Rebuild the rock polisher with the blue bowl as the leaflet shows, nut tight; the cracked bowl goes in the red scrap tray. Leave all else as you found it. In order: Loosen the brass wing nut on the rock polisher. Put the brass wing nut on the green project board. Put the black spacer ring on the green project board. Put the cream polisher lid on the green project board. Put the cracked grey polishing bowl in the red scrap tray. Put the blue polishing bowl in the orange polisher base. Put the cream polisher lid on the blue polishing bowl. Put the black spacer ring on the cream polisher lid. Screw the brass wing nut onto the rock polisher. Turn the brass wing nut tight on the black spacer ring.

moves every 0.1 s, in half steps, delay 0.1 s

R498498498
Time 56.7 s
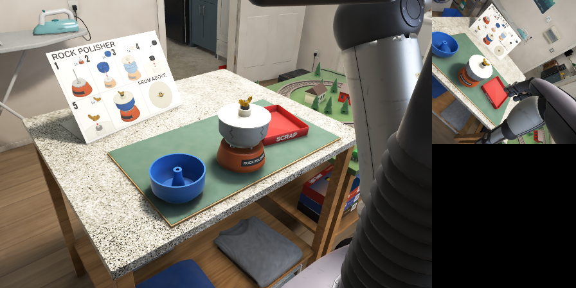C533 R583545408500600500441500581081t513490603i518589604m503590605r489590602e544520346

hold
Ri501500500r500491501
Rm501500500r500464495
Ri502500500m502500500r502446473
Rr502456456
Rr502480460
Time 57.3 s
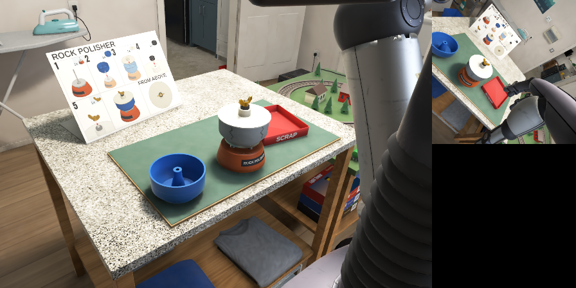C533 R583545408500600500441500581081t513490603i519589604m504590605r489554596e544520346

hold
hold
Rr500500498
R498500500
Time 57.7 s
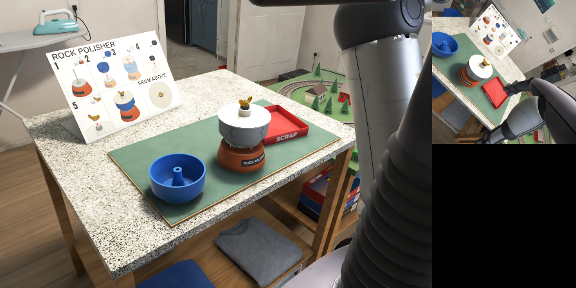C533 R583545408500600500441500581081t513489603i520589604m505590605r491534556e544520346

R496504501500498500500
R491510506500494500500
R485518511500490502500
R480526518500486502500e507500506
R475534523499482504500e511500506
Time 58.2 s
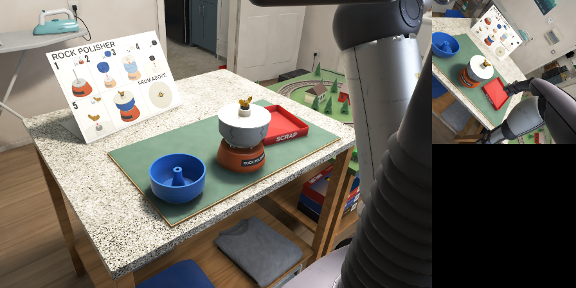C533 R582547409500600500439500579081t513489603i520589604m505590605r491534556e544520346

R466542526499476504500e513500507
R457552530499472506500e512502511
R448560532501468506500e514504513
R438566534500464508500e514504513
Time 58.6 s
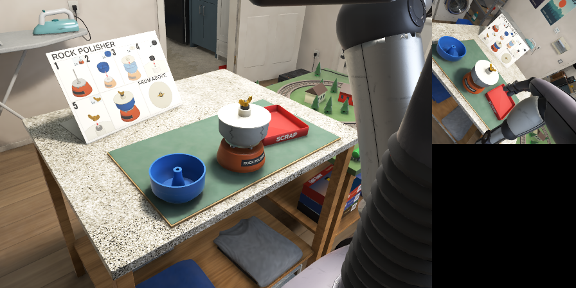C533 R577554414497600499430499571081t513489603i520589604m505590605r491533556e546520348

R426570533502460511500e515506515
R412572530503456513500e517506516
R398574528505452515500e517506516
R385572521508448518500e519506516
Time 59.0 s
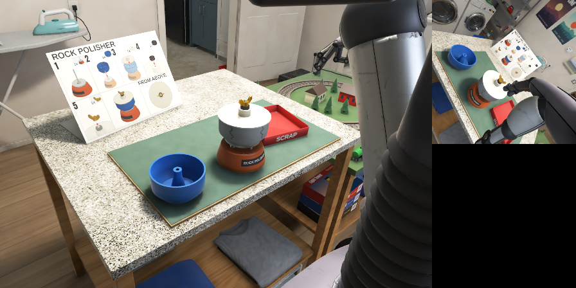C533 R566565420492600498416495554081t513489603i520589604m505590605r491533556e548521350

R370570514512446521500e519506516
R358564505513444523500e519506516
R344554492517442526500e519506516
R333542479520442531500e519506516
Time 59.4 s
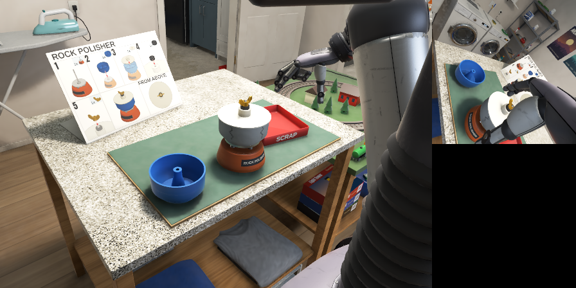C533 R545577423482598499405483526081t513489603i520589604m505590605r491533556e551522353

R323528465524440534500e519508514
R318512452525440538500e521508515
R315494439528442543500e525508516
R318478431531450547500e529508516
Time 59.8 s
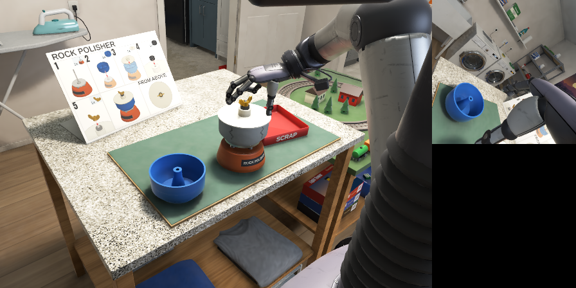C533 R517583419465594502407465490081t513489603i520589604m505590605r491533556e554523355

R327464431532462550500e539510518
R339450440532480552500e554516526
R360438458528502553500e569526533
R390430481521522547500e584536536
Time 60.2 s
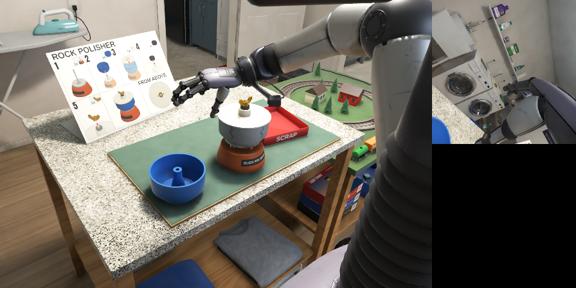C533 R487579409441580506425447461081t513489603i520589604m505590605r491533556e559525358

R424428502512540541500e592546538
R457426518506550532500e597554535
R486428526499554522500e598560531
R513430527495552515500e595564526
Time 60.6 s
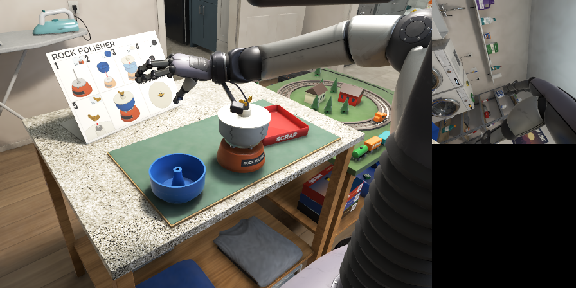C533 R471567409426562524433433467081t513489603i520589604m505590605r491533556e573531364

R535434526490550508500e592568521
R555438522489548504500
R572446517488544498500e580572509
R583458515486542491500e571568503
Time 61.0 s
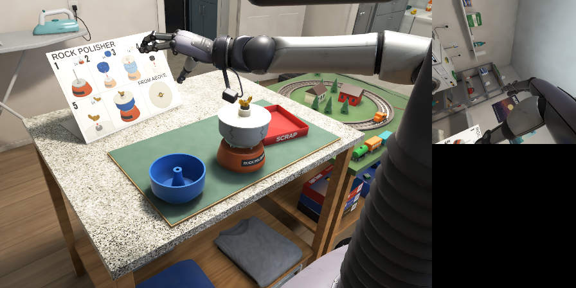C533 R475556414431559543432428490081t513489603i520589604m505590605r491533556e588542368

R588474510481538486500e560560498
R587494504475534481500e549560500
R584516501470530475500e539552500
R577534496467524471500e529544500
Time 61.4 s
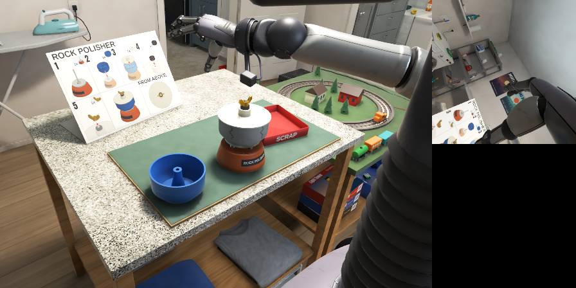C533 R489551416446567550428432513081t513489603i520589604m505590605r491533556e598553368

R570548490462518465500e518536502
R561558482458514465500e509530504
R552564476457510462500e503522507
R545564471459506463500e498518508
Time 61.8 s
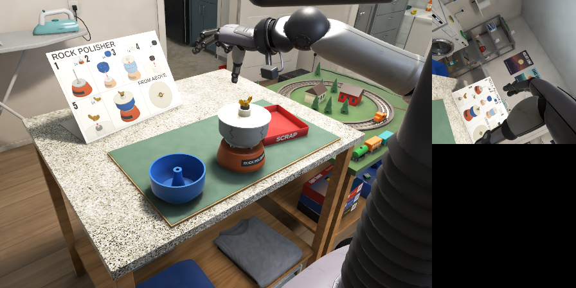C533 R502559415465585540420450534081t513489603i520589604m505590605r491533556e602560368

R538562465460502465500e494514509
R534556464462498467500e494512509
R530548463465496470500e494508507
R525540467469496473500e492508509
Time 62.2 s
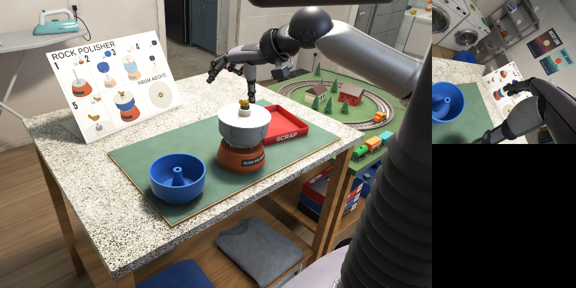C533 R510570409483597520414476545081t513489603i520589604m505590605r491533556e602563370

R521532470474496478500
R516522475481496482500
R512514480486496487500
R507508487491498492500
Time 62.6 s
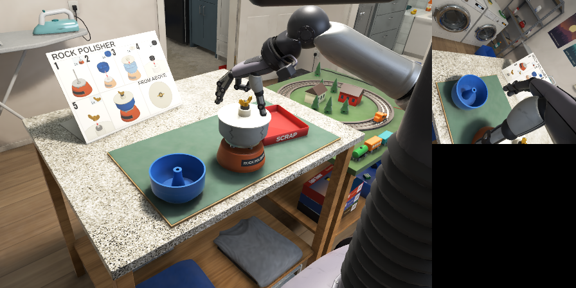C533 R514576404496600504411495545081t513489603i520589604m505590605r491533556e601564371

hold
hold
R498500498
hold
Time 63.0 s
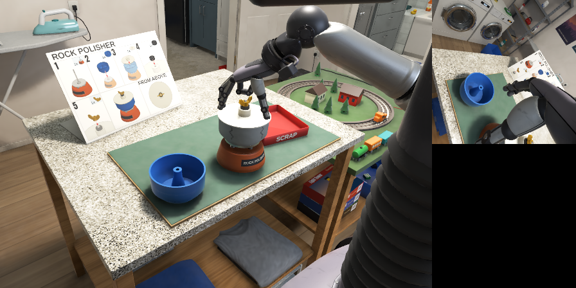C533 R515577403500600500410500544081t513489603i520589604m505590605r491533556e601564371

hold
hold
hold
R498498498
R497498495
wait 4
B503497500
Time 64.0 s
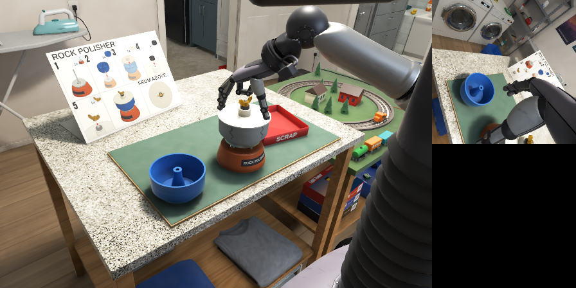C533 R515577402500600500410500544081t513489603i520589604m505590605r491533556e601563371

B510490501
B520480502
B530471502
B537465503
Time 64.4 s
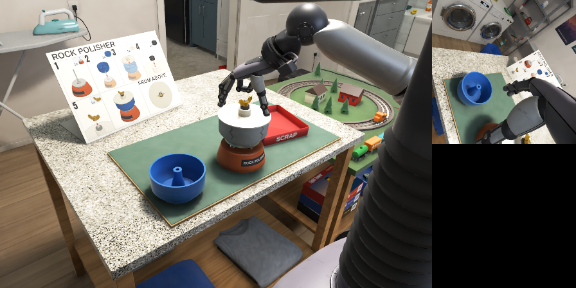C533 R516576406500600501410499544081t513489603i520589604m505590605r491533556e602564377

B542460504
B544458504
B543459503
B538463503
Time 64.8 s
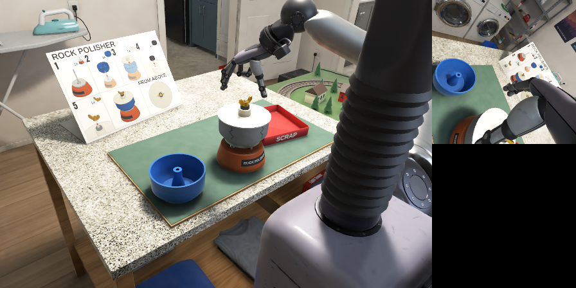C533 R518577432500600500410500543081t513489603i520589604m505590605r491533556e604564402

B532469503
B525477502
B515486501
hold
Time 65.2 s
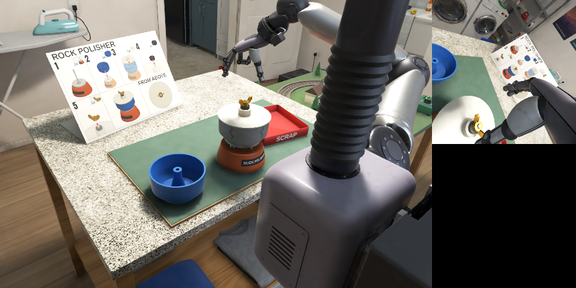C533 R519577452500600500409500542081t513489603i520589604m505590605r491533556e605563422

hold
hold
hold
hold
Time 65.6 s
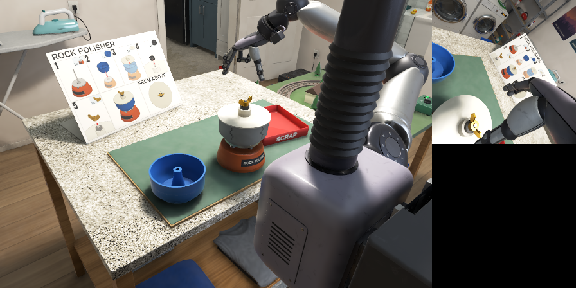C533 R519576452500600500409499542081t513489603i520589604m505590605r491533556e605563424

hold
hold
hold
R500502498t500505501i500492501m500494500
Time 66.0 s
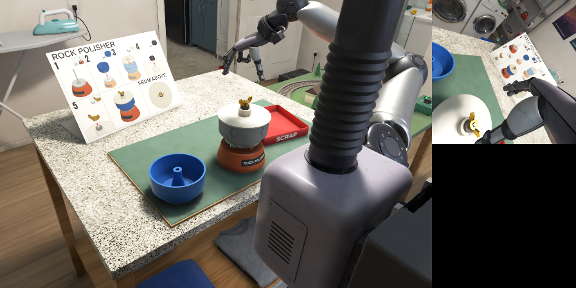C533 R519577453500600500409500542081t513489603i520589604m505590605r491533556e605563424

R500508500t500512501i500485501m500488500
R502512500m500488500
R502512500t500512500i500489500m500488500
R502512500t500512500i500488500m500488500
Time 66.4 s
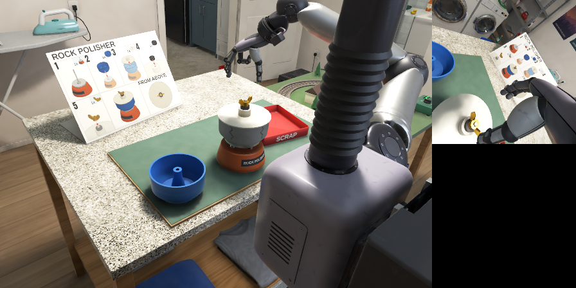C533 R519578454500600500409500542066t513499605i520576605m505579605r491533556e606564424

R502512500t500513500i500488500m500488500
R502512498t500513500i500488500m500488500
R502512498t500511500i500495500m500488500
R502512498t500509500i500494500m500495500
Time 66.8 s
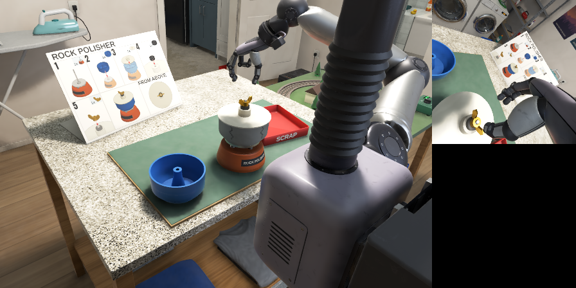C533 R520580454500600500409500542037t513513605i520562606m505565605r491533556e607565423

R502512500t500503500m500495500
R502512500t500503500
R502514500t500505499i500497499m500495499r500500499
R500514500t500502500i500499500m500499500
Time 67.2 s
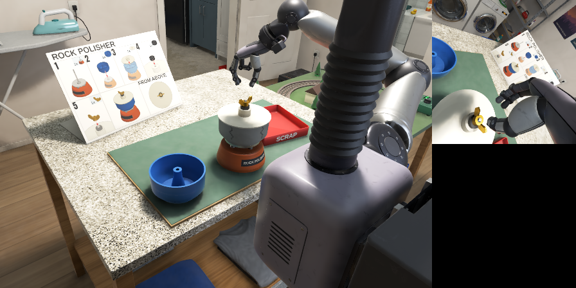C533 R521582454500600500409500542024t513521605i520556606m505557605r491533556e608566423

R500514500
R502512498i500501500
R502512498
R504514501
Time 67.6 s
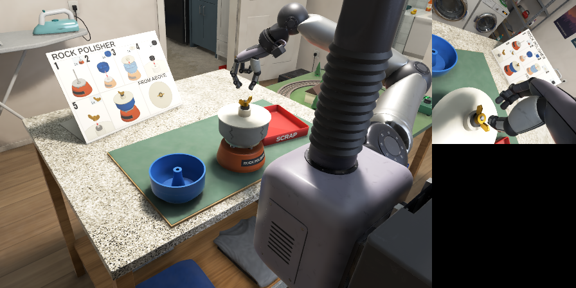C533 R521585454500600500409500542020t513523605i520556605m505556605r491533555e608567423

R504518501500498500500
R504526501
R502536500
R502542500
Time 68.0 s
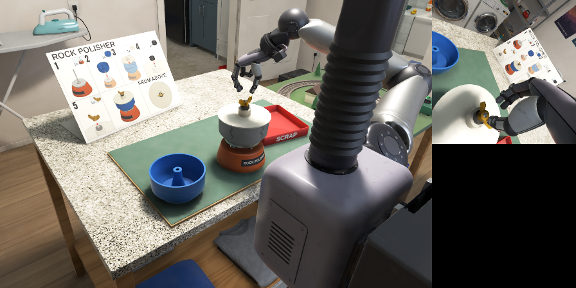C533 R522588455499600500409500542021t513523605i520556605m505556605r491533555e609569422

R500540500500496498500
R498528500500472498500
R496516499500442500500
R496506499500420500500
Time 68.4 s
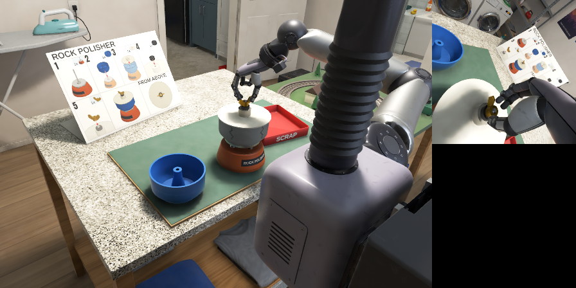C533 R522594455500600500407500538021t513523605i520556605m505556605r491533555e611571422

R496500499500410500500
R494498499500408502500
R495498497500408502500
R495498495502406502500e447488530
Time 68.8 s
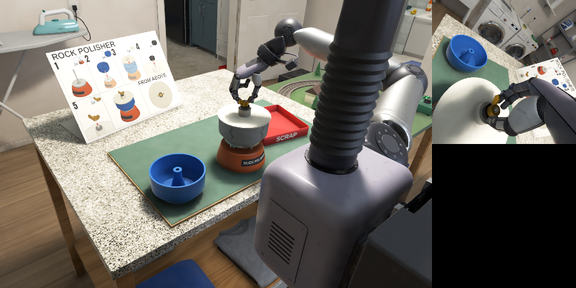C533 R522595455501600500400501491021t513522605i520557605m505556605r491533555e607569424

R495498493502406500500
R496498491500404500500t494502499i501498500
R498498491500410500500t491502499i502498500
R498498491500434500500t490503499i502498500
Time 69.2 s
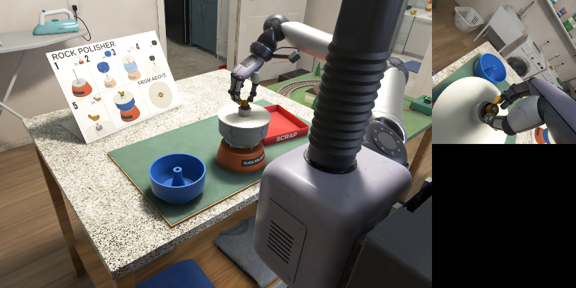C533 R521595455500600500418500443023t519521605i518557605m505556605r491533555e597567429

Rt492503499i502498500
Rt495503499i501499500
Ri500501500
Ri499501500
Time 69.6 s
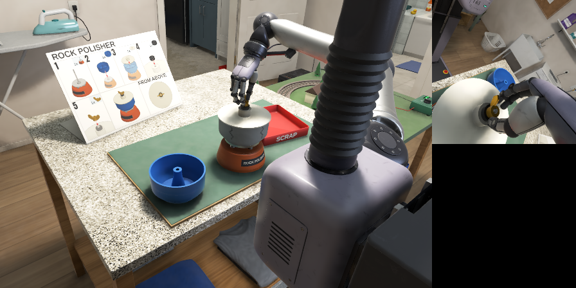C533 R521595454500600500437500422022t511521604i521555605m505556605r491533555e591565432

Rt498503500
Ri497510500m498508500
Rt498503499i497511500m498509500
Ri498511500m499509500
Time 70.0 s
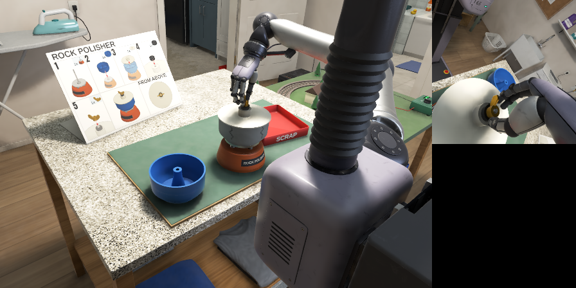C533 R521595454500600500437500422023t510522605i519558605m505558605r491533555e591565432

Rt498503499i500510500m500509500
Rm500509500
hold
hold
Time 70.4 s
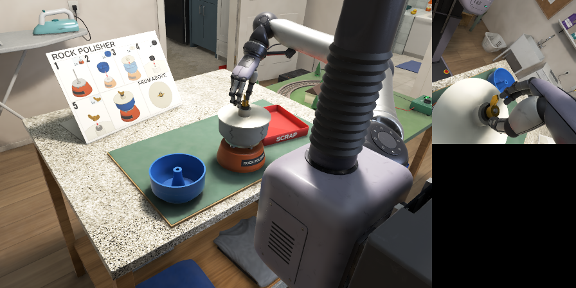C533 R521595454500600500437500422036t511522604i518572606m504570606r491533555e591565432

hold
hold
hold
R485500501
R473502501500504500500
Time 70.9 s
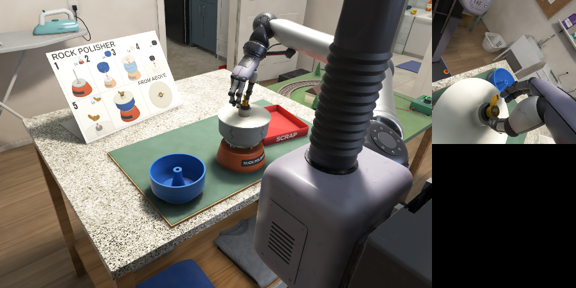C533 R521595454500600500437500422038t511522604i518573605m504573605r491533555e591565432

R454502486500508500500
R446500464500510500500
R466500440500512500500
R499498426500512500500e544510487
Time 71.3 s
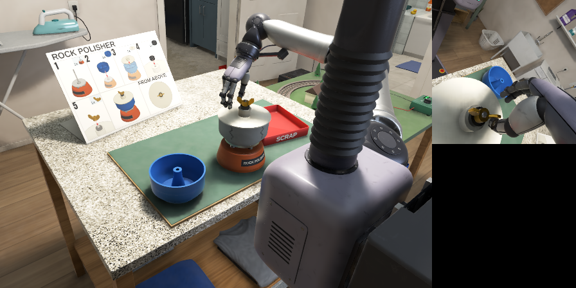C533 R514596452500600500434500425039t509521604i518573605m504573605r491533555e588564432

R541498443500514500500e570524478
R569496474500514502500
R568498518500514500500
R548498553500514500500
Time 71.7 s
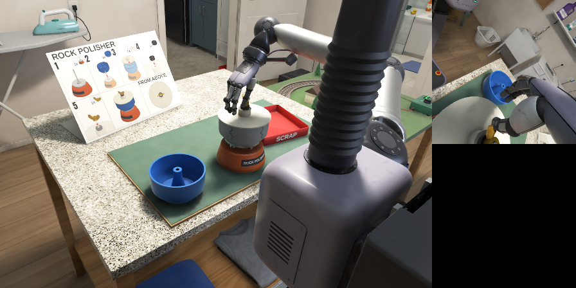C533 R520595444500600500429500430035t507525603i518573605m504573605r491533555e597567430

R506500571500514500500
R465500568500514500500
R433500537500514500500
R421500498500512500500
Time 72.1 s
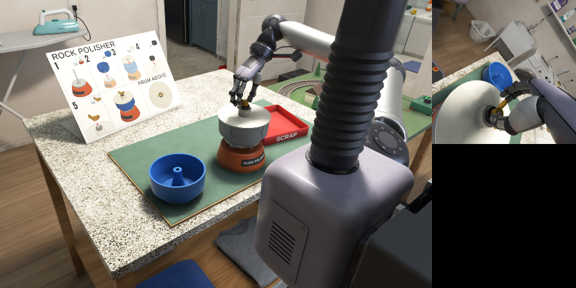C533 R522595455500600500423500436035t513525604i518573605m504573605r491533555e597567430

R436500456500512500500
R466498427500512500500
R515496428502514500500
R554496448502514500500
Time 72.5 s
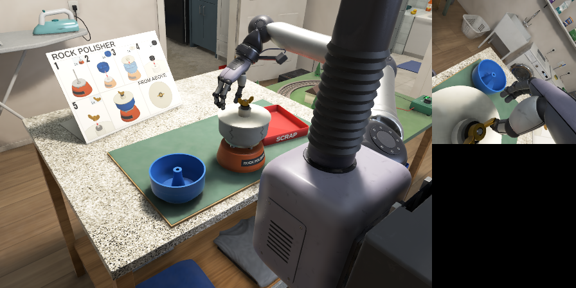C533 R513596449500600500419500441038t507522604i518573605m504573605r491533555e593565431

R571496491500514500500
R565498532500514500500
R532500564500514500500
R493500574500514500500
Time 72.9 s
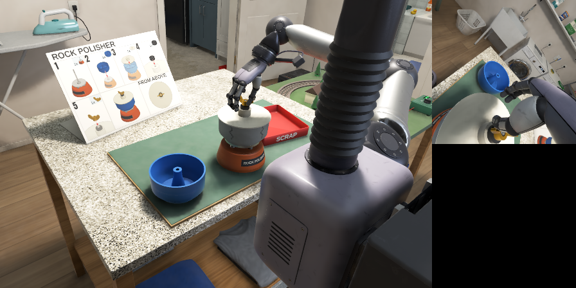C533 R523595448500600500415500448033t508527603i518573605m504573605r491533555e603568427

R452500555500512500500
R425500525500512500500e444486525
R424500482500512500500
R442498447500514500500
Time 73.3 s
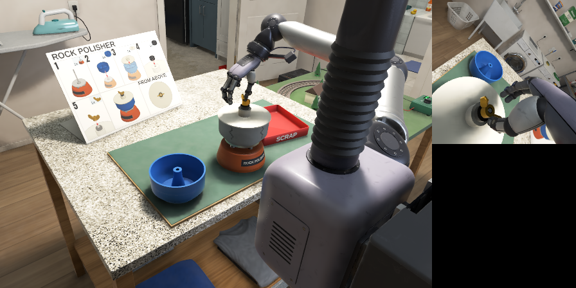C533 R517595456500600500411500455039t511521605i518573605m504573605r491533555e597566429

R487496428500514500500
R531496431502514500500
R563496464500514502500
R573498503500514502500
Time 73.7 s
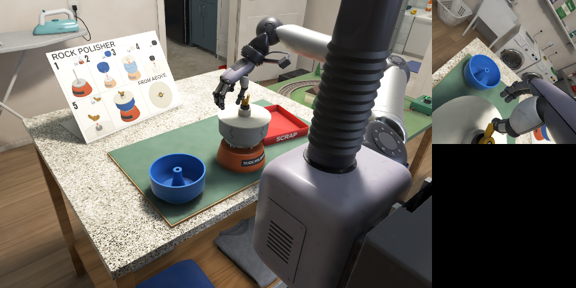C533 R515595446500600500408500462036t506524604i518573605m504573605r491533555e599566428

R552500546500512500500
R520500570500512500500
R475500568500512498500
R440500551500514500500
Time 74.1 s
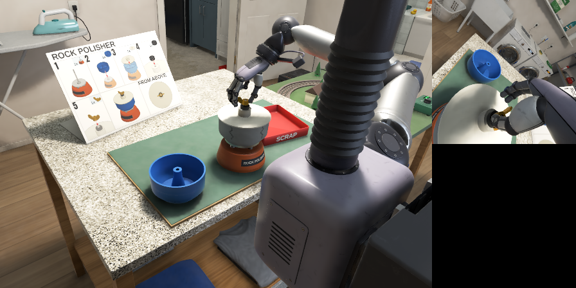C533 R522595453500600500405500468034t511527604i518573605m504573605r491533555e605569425

R424500511500514500500
R427500470500514500500
R460498436502514500500e505500497
R502496423502512500500e536514483
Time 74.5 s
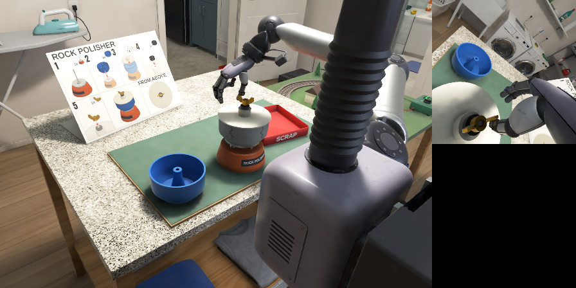C533 R512595455500600500403500476039t508522604i518573605m504573605r491533555e598565429

R545496442502514500500
R570498476500514500500
R565500522500514500500
R544500554498512500500
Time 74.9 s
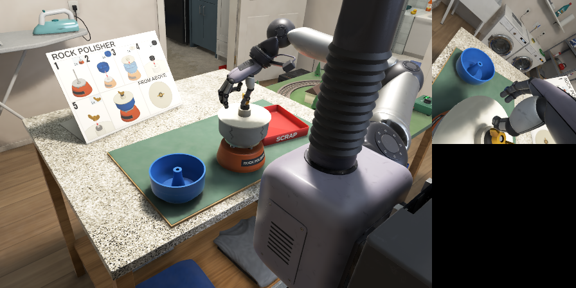C533 R518594447500600501401500484034t507527603i518573605m504573605r491533555e605568425

R507500563498512500500
R481500553500510500500
R475500533
R478500518
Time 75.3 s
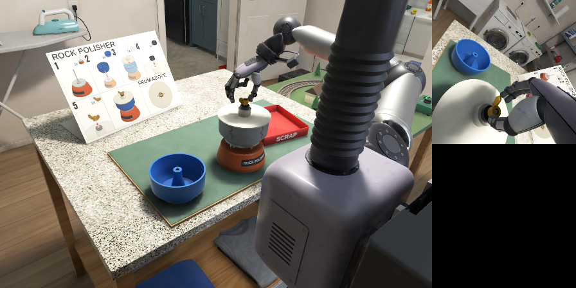C533 R521594456500600500400500490037t511523604i518573605m504573605r491533555e606568425

hold
hold
hold
hold
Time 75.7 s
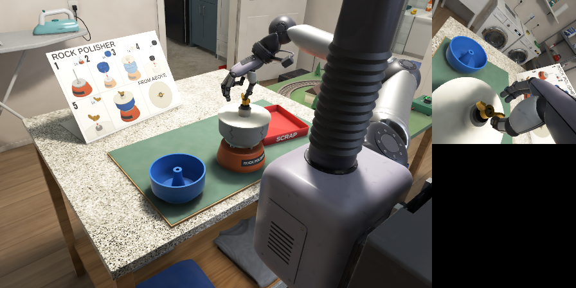C533 R519595457500600500400500491036t509525604i518573605m504573605r491533555e604567426

R500498498500494500500t504489501i502496500m502495500
R503498496500486500500
R505496495500476500500m501495500
R508496493500468500500i500495500m500495500
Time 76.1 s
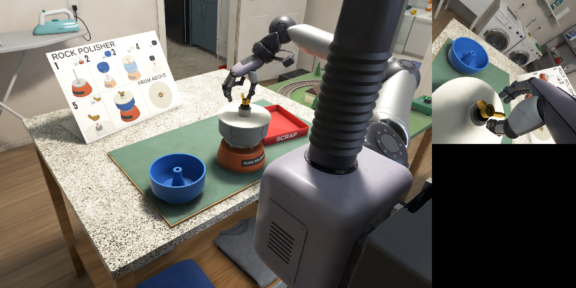C533 R519595457500600500401500486041t512516605i520570605m505569606r491533555e604567426

R506498491500464500500t500499500i500500499m500499500
R506498491500464500500t501505499i500499500m500498499
R507496485500472500500t500499500i500498500m500499500
R510496480500482500500t500499500
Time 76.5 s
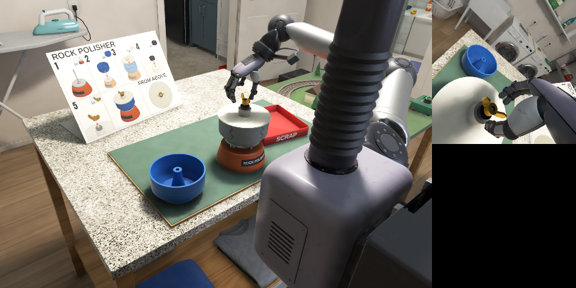C533 R521594456500600500405500467038t513516604i520568605m505566605r491533555e602567427

hold
hold
R501498494
hold
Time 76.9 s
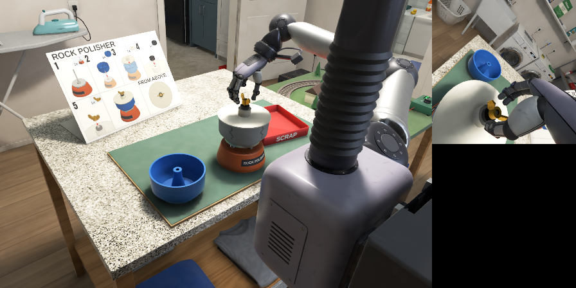C533 R522594454500600500407500462039t512514605i520565605m505565606r491533555e603567427

hold
R498500498t500504500i500496500m500495500
R498502498t500505500i500495500
R498504498i500495500m500494500
Rt500504500i500495500m500494500
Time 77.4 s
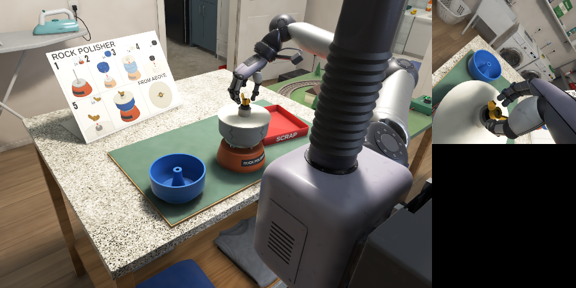C533 R522594454500600500407500462031t513518605i520562605m505561606r491533555e603567427

R498502498t500504500i500495500m500494500
Rt500504500i500495500m500494500
Rt500505500i500495500m500494500
Rt500505500i500495500m500494500
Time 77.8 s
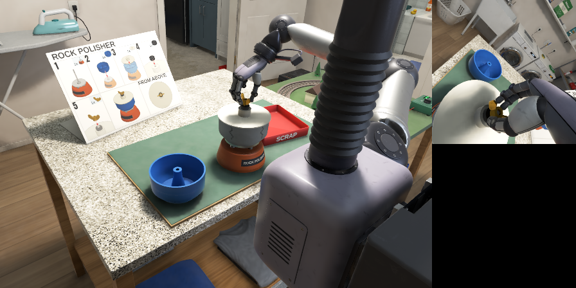C533 R522595454500600500407500462020t513522605i520556605m505554606r491533555e603567426

Rt500505500i500495500m500494500
Rt500500499i500495500m500494500
Ri500495500m500499499
Ri500495500
